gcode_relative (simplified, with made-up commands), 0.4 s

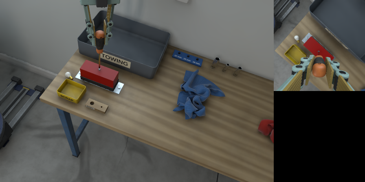R 789 373 262, 0 0 -100, 81 59 0, 31. Camera 1084 -180 825, -12 57 -81, 92 37 12

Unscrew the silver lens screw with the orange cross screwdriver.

G91 G1 X0.5 Y-2.3 Z-0.7 A0.0 B0.1 C-34.7 S22.0
